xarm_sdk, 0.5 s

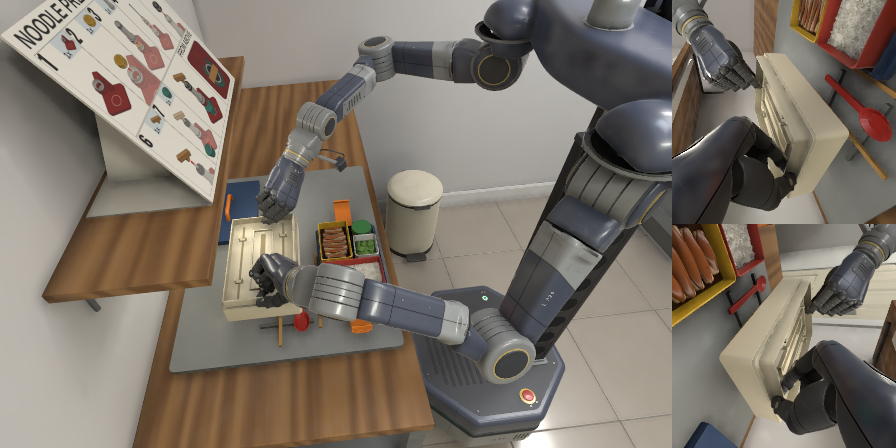R 627 -37 931, 71 0 -70, 0 100 0, 0, tips 17 41 122, 18 53 123, 6 45 63, -10 42 56, -22 41 51. L 629 177 931, 71 0 -70, 0 100 0, 0, tips 16 -41 122, 17 -53 124, 7 -45 63, -10 -43 56, -22 -42 51. Base. Camera 502 597 1534, -3 -70 -72, -99 10 -5
right.set_servo_cartesian([627.1, -36.6, 931.2, 179.8, 45.2, 179.7])
right.set_gripper_position(0)
right.move_thumb(16.7, 41.3, 122.2)
right.move_index(18.0, 53.2, 123.2)
right.move_middle(6.5, 44.5, 63.1)
right.move_ring(-10.0, 42.1, 56.2)
right.move_little(-21.7, 41.4, 51.0)
left.set_servo_cartesian([628.5, 176.9, 930.6, 179.8, 45.3, 179.8])
left.set_gripper_position(0)
left.move_thumb(16.0, -40.8, 122.4)
left.move_index(16.7, -52.8, 123.6)
left.move_middle(6.5, -44.6, 62.5)
left.move_ring(-9.9, -43.1, 55.6)
left.move_little(-21.8, -41.9, 50.9)
base.move(0.0, 0.0, 0.0)

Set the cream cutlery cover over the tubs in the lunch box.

right.set_servo_cartesian([519.2, -56.0, 930.1, 179.8, 45.0, 179.8])
right.move_thumb(18.1, 62.8, 112.0)
right.move_index(20.5, 31.9, 112.0)
right.move_middle(6.5, 44.6, 63.0)
right.move_ring(-10.5, 41.6, 56.6)
right.move_little(-21.4, 41.4, 51.0)
left.set_servo_cartesian([520.1, 156.5, 929.1, 179.8, 45.0, 179.8])
left.move_thumb(19.0, -64.8, 111.4)
left.move_index(21.7, -30.8, 111.6)
left.move_middle(6.5, -44.6, 63.4)
left.move_ring(-10.0, -43.3, 55.5)
left.move_little(-21.4, -41.6, 51.3)
